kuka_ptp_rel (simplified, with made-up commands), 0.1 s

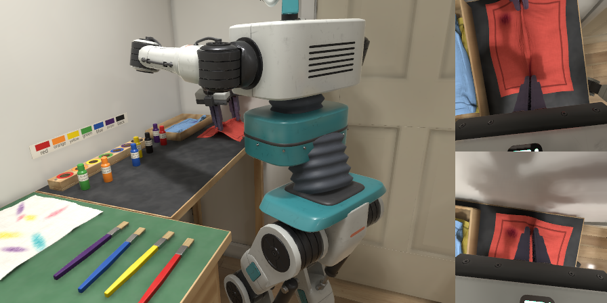R joints 104 20 -123 71 -82 72 -73, 594 -213 40, 12 -22 -97, -86 -51 0, 7. L joints 95 10 -104 83 93 -62 13, 507 -57 40, 14 -24 -96, -86 -50 0, 3. Torso joints 307. Base. Camera -540 647 397, 77 -54 -34, -59 -80 -5

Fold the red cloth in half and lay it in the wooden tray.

R: PTP_REL {A1 0.78, A2 0.12, A3 0.32, A4 0.11, A5 0.41, A6 0.78, A7 -0.27}
R: GRIP(6.9)
L: PTP_REL {A1 0.94, A2 0.03, A3 0.27, A4 0.02, A5 0.93, A6 -0.58, A7 -0.21}
L: GRIP(4.2)
SET_torso({t1 1.3})
